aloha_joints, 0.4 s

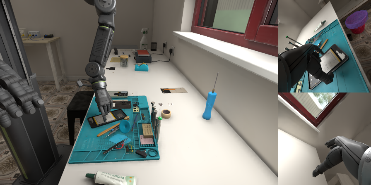R joints -29 24 22 119 26 -27 5, 430 -406 1048, 54 -8 -84, 83 -12 54, 81, tips 13 -10 103, 18 89 104, 3 90 105, -11 90 102, -24 88 86. L joints 58 1 -147 70 164 30 -60, 365 -24 772, 1 1 -100, -63 77 0, 45, tips 13 -1 100, 13 -81 100, 5 -37 62, -8 -34 55, -18 -33 49. Torso joints 928. Base. Camera 638 -551 1180, -18 87 -45, 98 21 2
[1.013, 0.022, -2.559, 1.229, 2.866, 0.526, -1.039, 0.56, 0.013, -0.001, 0.100, 0.013, -0.081, 0.100, 0.005, -0.037, 0.062, -0.008, -0.034, 0.055, -0.018, -0.033, 0.049, -0.499, 0.425, 0.389, 2.080, 0.462, -0.472, 0.089, 1.00, 0.013, -0.010, 0.103, 0.018, 0.089, 0.104, 0.003, 0.090, 0.105, -0.011, 0.090, 0.102, -0.024, 0.088, 0.086, 0.928, 0.000, 0.000, 0.000]

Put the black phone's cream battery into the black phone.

[1.022, 0.027, -2.560, 1.247, 2.869, 0.533, -1.041, 0.54, 0.013, -0.002, 0.099, 0.012, -0.078, 0.100, 0.005, -0.036, 0.062, -0.008, -0.034, 0.054, -0.018, -0.033, 0.049, -0.500, 0.425, 0.389, 2.080, 0.462, -0.471, 0.089, 1.00, 0.013, -0.010, 0.103, 0.018, 0.089, 0.104, 0.003, 0.090, 0.105, -0.011, 0.090, 0.102, -0.024, 0.088, 0.086, 0.928, 0.000, 0.000, 0.000]
